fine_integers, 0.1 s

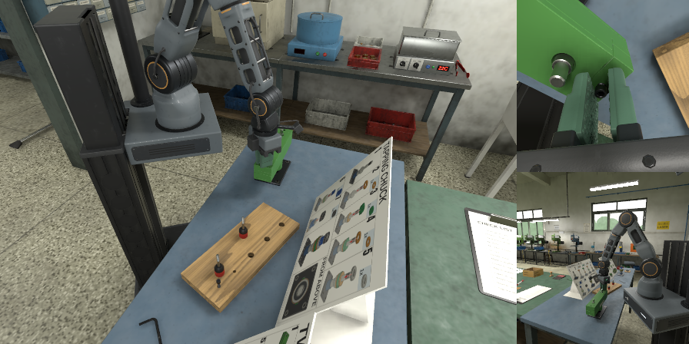R 284 -225 122, 0 0 -100, 25 -97 0, 13. Base. Camera 80 -898 645, 21 75 -63, 97 -26 1
28397,-22507,12151,31162,3891,75,1336,0,0,0

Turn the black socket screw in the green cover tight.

28390,-22503,12160,29512,10745,73,31,-2,0,-3
